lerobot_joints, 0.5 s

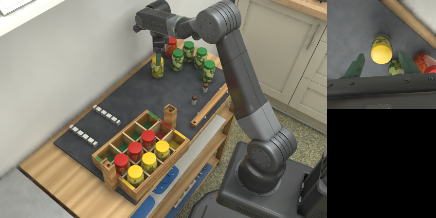R joints 23 49 58 0 73 -52, 608 -303 122, 0 0 -100, 48 -88 0, 72. Torso joints 426. Base. Camera 158 679 1056, 25 -59 -77, -91 -42 3
{"j1.pos": 23.0, "j2.pos": 49.5, "j3.pos": 58.2, "j4.pos": 0.1, "j5.pos": 72.5, "j6.pos": -51.8, "grip.pos": 66, "t1.pos": 426.0, "forward.pos": 0.0, "left.pos": 0.0, "turn_left.pos": 0.0}

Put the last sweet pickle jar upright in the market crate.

{"j1.pos": 23.0, "j2.pos": 50.4, "j3.pos": 59.5, "j4.pos": 0.0, "j5.pos": 69.9, "j6.pos": -51.8, "grip.pos": 59, "t1.pos": 426.1, "forward.pos": 0.0, "left.pos": 0.1, "turn_left.pos": 0.0}
